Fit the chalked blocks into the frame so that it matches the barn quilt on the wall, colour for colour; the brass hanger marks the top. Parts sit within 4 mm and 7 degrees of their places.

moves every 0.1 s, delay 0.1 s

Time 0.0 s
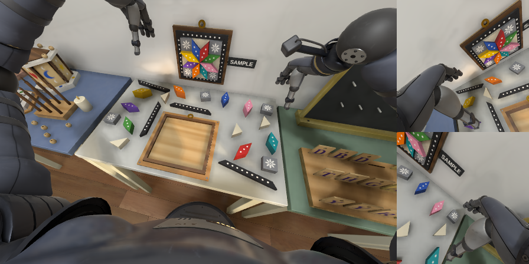C555 R567572339500600500515500599096t515488623i521606624m504606625r487607622l472604602e625557274 L459548369500600500485500401096t515512623i521394624m504394625r487393622l472396602e393540312

hold
B496500504
B487500515
B474499531
L497498496 B462498546
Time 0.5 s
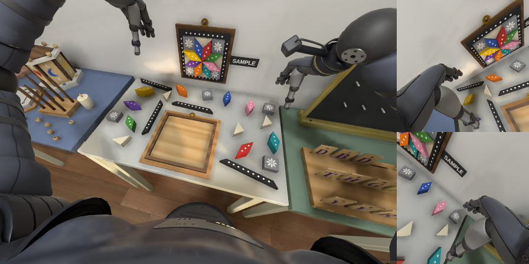C556 R567573339500600499515501599096t515488623i521606624m504606625r487607622l472604602e624557273 L459548369500600499485499401096t515512623i521394624m504394625r487393622l472396602e393539310

R496497496 L496497495 B452497557
L497498496 B444497565
B438496570
R501499499 B436496573
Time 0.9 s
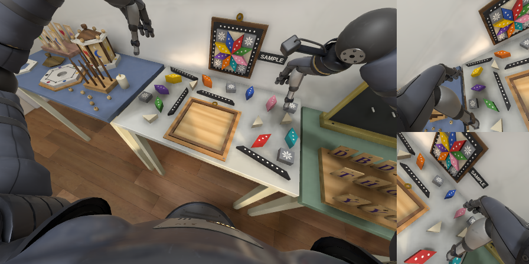C556 R567573339500600500515500599096t515488623i521606624m504606625r487607622l472604602e625557274 L458548369500600499485499401096t515512623i521394624m504394625r487393622l472396602e393540311

R500499499 B438496573
B442496568
B448497561
B457498549
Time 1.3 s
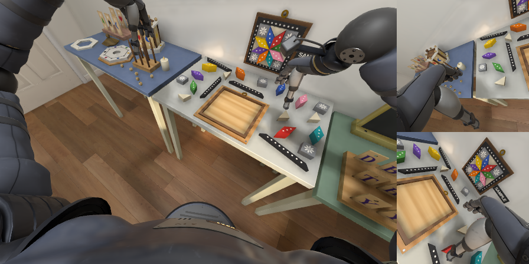C555 R567572340500600500515500599096t515488623i521606624m504606625r487607622l472604602e627557275 L458547369500600500485500401096t515512623i521394624m504394625r487393622l472396602e396540317

B468498536
R503501501 B480499522
L502501504 B494499509
R503502502 L503502504 B508499509
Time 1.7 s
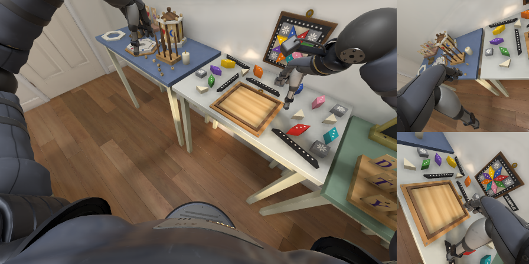C555 R567572340500600500515500599096t515488623i521606624m504606625r487607622l472604602e625557275 L458547369500600500485500401096t515512623i521394624m504394625r487393622l472396602e394540312

B521500524
R500502504 L500502503 B533501543
B544502557
R496500503 B553503565
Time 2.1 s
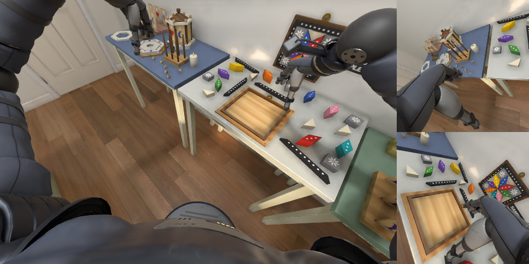C555 R567572340500600500515500599096t515488623i521606624m504606625r487607622l472604602e625557275 L458547369500600500485500401096t515512623i521394624m504394625r487393622l472396602e393540312

L498501502 B559504571
R500501501 B562504575
B562504576
R498499500 B561504574
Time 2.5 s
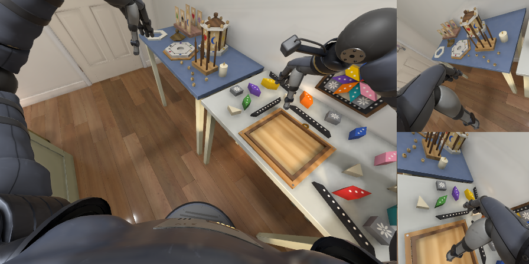C556 R567573340500600500515500599096t515488623i521606624m504606625r487607622l472604602e624557274 L458548369500600500485500401096t515512623i521394624m504394625r487393622l472396602e393540311

B556504568
B549503559
B539503547
B528502533
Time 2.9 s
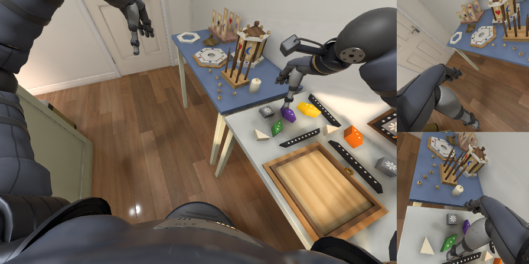C556 R567573339500600499515501599096t515488623i521606624m504606625r487607622l472604602e625557269 L458548369500600499485499401096t515512623i521394624m504394625r487393622l472396602e394540310

R501498496 L501498497 B515501516
R502499496 L503498497 B505501501
B500501491
B500501481
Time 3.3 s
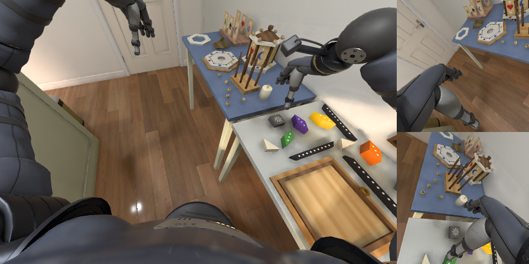C555 R567572339500600500515500599096t515488623i521606624m504606625r487607622l472604602e625557274 L459547369500600500485500401096t515512623i521394624m504394625r487393622l472396602e394540312

R500500500 B502501472
R501500501 B503501463
B503501455
L502500499 B503501447
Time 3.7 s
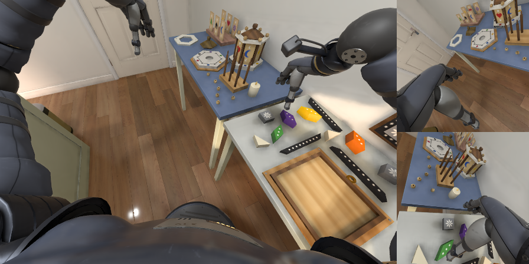C556 R567572339500600500515500599096t515488623i521606624m504606625r487607622l472604602e624557276 L459548369500600500485500401096t515512623i521394624m504394625r487393622l472396602e392540309

R501500498 L502499499 B504501440
B504501434
B505501428
L501500500 B505501423
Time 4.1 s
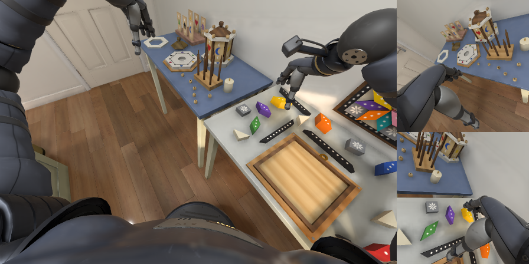C556 R567572339500600500515500599096t515488623i521606624m504606625r487607622l472604602e624557277 L459548369500600500485500401096t515512623i521394624m504394625r487393622l472396602e391540309

R501499499 B506501419
B506501416
B506501415
B506501414
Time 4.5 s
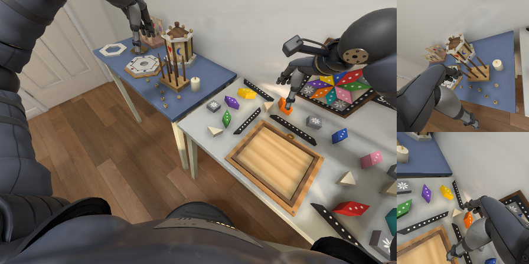C556 R568572339500600500515500599096t515488623i521606624m504606625r487607622l472604602e625557273 L459548369500600500485500401096t515512623i521394624m504394625r487393622l472396602e394540312

B506501415
B506501416
B506501419
B506501424
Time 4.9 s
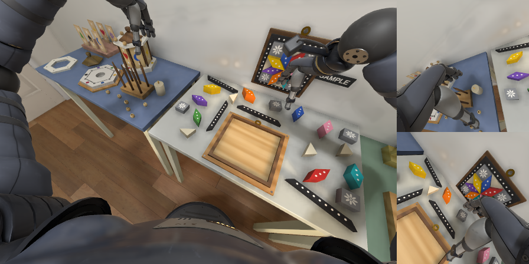C555 R568572339500600500515500599096t515488623i521606624m504606625r487607622l472604602e625557273 L459548369500600500485500401096t515512623i521394624m504394625r487393622l472396602e394540312

B505501429
B505501434
B505501441
R499500500 B504501449
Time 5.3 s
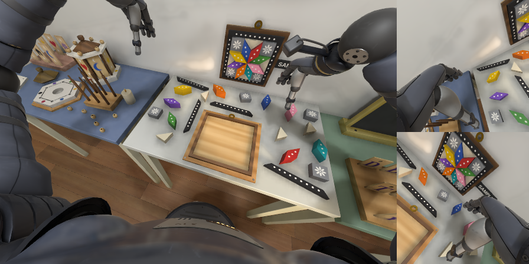C555 R567572339500600500515500599096t515488623i521606624m504606625r487607622l472604602e625557274 L459548369500600500485500401096t515512623i521394624m504394625r487393622l472396602e394540312

L499500500 B503501458
B503501467
L498499499 B503501477
R498500500 B502501486
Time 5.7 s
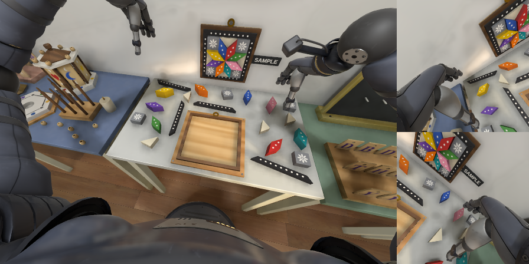C555 R567572339500600500515500599096t515488623i521606624m504606625r487607622l472604602e625557274 L459547369500600500485500401096t515512623i521394624m504394625r487393622l472396602e394540312

R498500501 L498500500
hold
L499500499
hold
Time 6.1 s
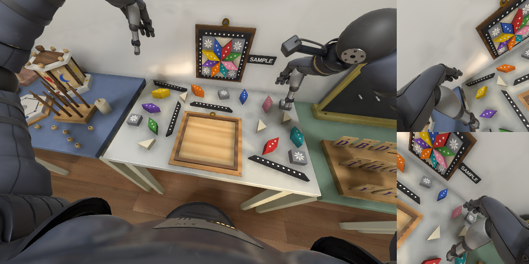C555 R567572339500600500515500599096t515488623i521606624m504606625r487607622l472604602e625557274 L459547369500600500485500401096t515512623i521394624m504394625r487393622l472396602e394540312

hold
hold
hold
B500500500
hold
